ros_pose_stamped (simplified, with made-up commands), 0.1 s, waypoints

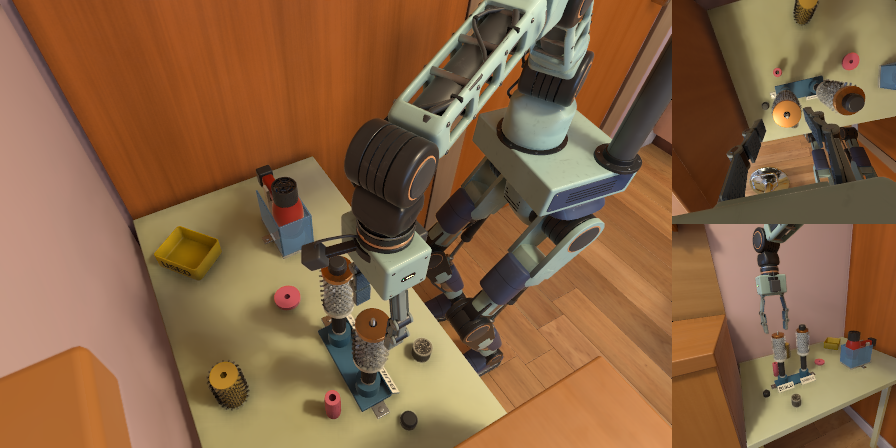R 538 328 1047, 0 0 -100, 19 -98 0, 68. Camera 687 610 1606, -20 -62 -76, -94 33 -2
pose: {position: {x: 0.5385, y: 0.3283, z: 1.0465}, orientation: {x: -0.996, y: -0.094, z: 0.001, w: 0.001}}
gripper: {position: 0.0685}

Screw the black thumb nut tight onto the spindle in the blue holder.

pose: {position: {x: 0.5325, y: 0.3378, z: 1.0646}, orientation: {x: -0.992, y: -0.127, z: 0.002, w: 0.000}}
gripper: {position: 0.0677}
